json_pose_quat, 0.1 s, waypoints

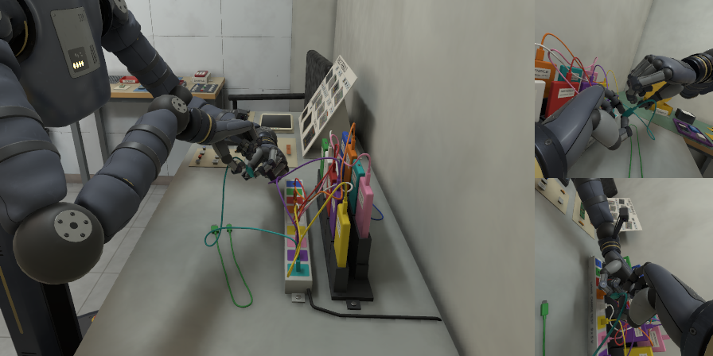R 436 20 909, 52 7 -85, 40 86 31, 6, tips 17 31 106, 18 61 107, 7 43 74, -10 40 66, -22 39 60. L 442 18 876, -40 -85 -34, -72 52 -47, 1, tips 18 -36 106, 18 -58 108, 7 -45 62, -10 -43 56, -22 -41 51. Base. Camera 517 -775 1265, -5 90 -44, 100 6 1
{"right": {"position": [0.436, 0.020, 0.909], "rotation": [0.254, 0.240, 0.932, 0.101], "gripper": 0.006, "thumb": [0.017, 0.031, 0.106], "index": [0.018, 0.061, 0.107], "middle": [0.007, 0.043, 0.074], "ring": [-0.010, 0.040, 0.066], "little": [-0.022, 0.039, 0.060]}, "left": {"position": [0.442, 0.018, 0.876], "rotation": [0.389, 0.249, -0.780, 0.423], "gripper": 0.001, "thumb": [0.018, -0.036, 0.106], "index": [0.018, -0.058, 0.108], "middle": [0.007, -0.045, 0.062], "ring": [-0.010, -0.043, 0.056], "little": [-0.022, -0.041, 0.051]}, "base": [0.000, 0.000, 0.000]}

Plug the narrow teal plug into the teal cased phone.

{"right": {"position": [0.435, 0.024, 0.899], "rotation": [0.254, 0.240, 0.932, 0.102], "gripper": 0.003, "thumb": [0.017, 0.033, 0.105], "index": [0.019, 0.057, 0.106], "middle": [0.007, 0.043, 0.073], "ring": [-0.010, 0.040, 0.065], "little": [-0.021, 0.039, 0.059]}, "left": {"position": [0.442, 0.018, 0.877], "rotation": [0.387, 0.249, -0.781, 0.421], "gripper": 0.000, "thumb": [0.020, -0.054, 0.095], "index": [0.022, -0.041, 0.097], "ring": [-0.010, -0.042, 0.056]}}
